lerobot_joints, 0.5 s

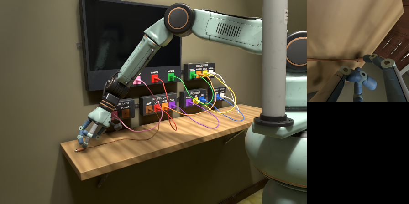R joints -38 63 73 -123 -29 79, 465 523 825, 0 57 -82, -1 82 57, 34, tips 0 28 102, 20 11 146, -20 12 146. Torso joints 312. Base. Camera -368 763 1171, 81 -54 -22, -56 -83 -1
{"j1.pos": -38.0, "j2.pos": 63.0, "j3.pos": 73.5, "j4.pos": -123.2, "j5.pos": -29.3, "j6.pos": 78.7, "grip.pos": 24, "thumb_x.pos": 0.0, "thumb_y.pos": 28.2, "thumb_z.pos": 102.0, "index_x.pos": 20.2, "index_y.pos": 10.9, "index_z.pos": 146.2, "middle_x.pos": -20.1, "middle_y.pos": 11.6, "middle_z.pos": 146.3, "t1.pos": 311.8, "forward.pos": 0.0, "left.pos": 0.0, "turn_left.pos": 0.0}

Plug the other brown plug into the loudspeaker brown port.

{"j1.pos": -37.9, "j2.pos": 64.4, "j3.pos": 72.7, "j4.pos": -122.1, "j5.pos": -28.9, "j6.pos": 77.4, "grip.pos": 24, "thumb_x.pos": 0.0, "thumb_y.pos": 28.6, "thumb_z.pos": 102.0, "index_x.pos": 20.7, "index_y.pos": 11.2, "index_z.pos": 145.8, "middle_x.pos": -20.0, "middle_y.pos": 11.6, "middle_z.pos": 146.3, "t1.pos": 311.8, "forward.pos": 0.2, "left.pos": 0.0, "turn_left.pos": 0.0}
